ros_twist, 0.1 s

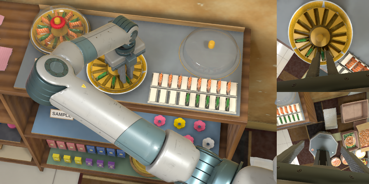R 356 65 1145, 0 0 -100, 0 -100 0, 128. L 369 620 884, 0 0 -100, 90 -43 0, 18. Base. Camera -352 167 2213, 44 25 -86, 47 -88 -1

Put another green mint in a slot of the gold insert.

right_twist: {linear: {x: 0.000, y: 0.000, z: 0.000}, angular: {x: 0.00, y: 0.00, z: 0.00}}
right_gripper: {position: 0.128}
left_twist: {linear: {x: 0.000, y: 0.000, z: 0.000}, angular: {x: 0.00, y: 0.00, z: 0.00}}
left_gripper: {position: 0.024}
cmd_vel: {linear: {x: 0.000, y: 0.000}, angular: {z: 0.00}}
